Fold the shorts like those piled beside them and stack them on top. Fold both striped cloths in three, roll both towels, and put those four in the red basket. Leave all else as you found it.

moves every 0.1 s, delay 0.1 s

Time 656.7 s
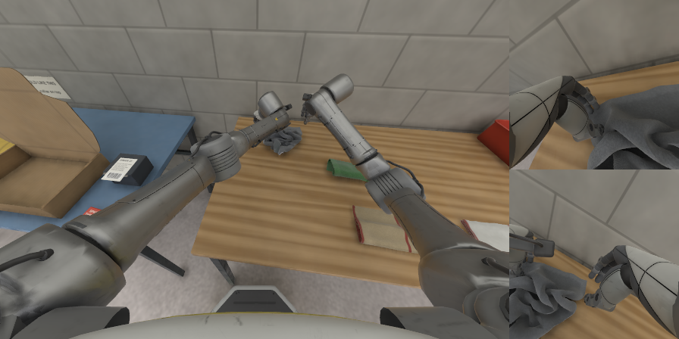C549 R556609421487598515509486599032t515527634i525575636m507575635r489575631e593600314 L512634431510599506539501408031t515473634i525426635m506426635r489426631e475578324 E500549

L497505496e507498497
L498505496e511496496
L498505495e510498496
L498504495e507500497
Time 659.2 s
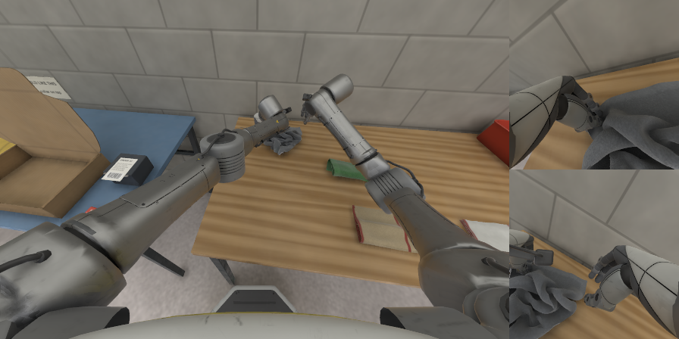C549 R556609421487598515509486599032t515527634i525575636m507575635r489575631e593600315 L512636432510599507539502408001t517460635i526445636m506441635r489447632e480575323 E500549

Lt505460480i495519490m499510495
Lt505462481
L497504495t505463481
Lt505465481
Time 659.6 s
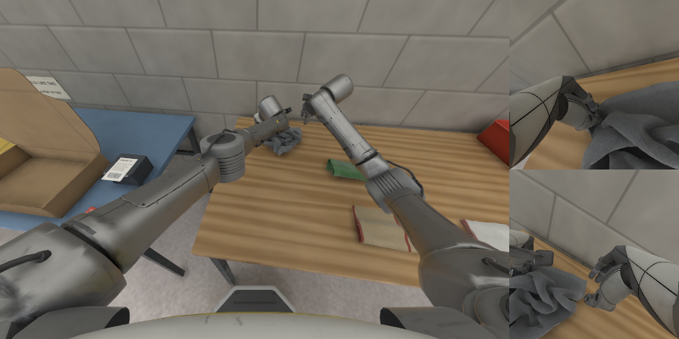C549 R556609421487598515509486599032t515527634i525575636m507575635r489575631e593600315 L512637432510599507539502408000t518454635i525444636m506441635r489449631e480576323 E500549

Lt504465482
Lt504465482i496521490
Lt504465482
Lt504467482
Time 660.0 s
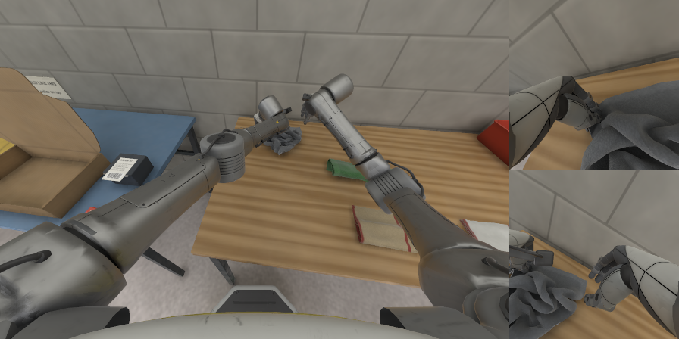C549 R556609421487598515509486599032t515527634i525575636m507575635r489575631e593600315 L512637432510599507539502408000t518452634i524446635m506441635r489449631e480576323 E500549

Lt504467482
Lt504467482
Lt504467482
Lt504467482i495518491
Lt504467482
Lt504467482
Lt504467482
Lt504467482
Lt504467482
Lt504467482
L497505494499501500500t504467482e494505500
L498503493500503500500t504467482e481513504
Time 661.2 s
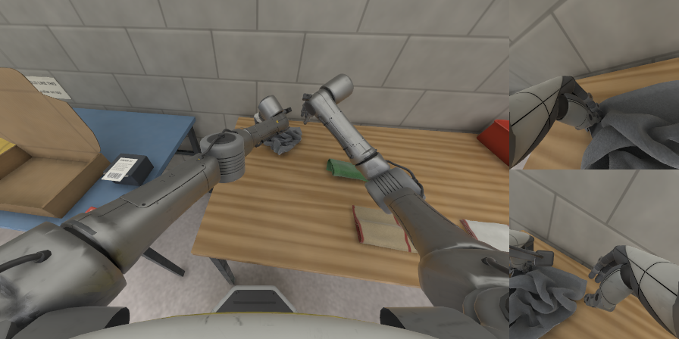C549 R556609421487598515509486599032t515527634i525575636m507575635r489575631e593600315 L512637432510599507539502408000t518452634i525445635m506441635r489449631e480576323 E500549

L496495495501505500500t504467482e469517506
L494489497503505500500t504467482
L495487497503506500500t504467482
L497488496503510500500t504467482m500511495
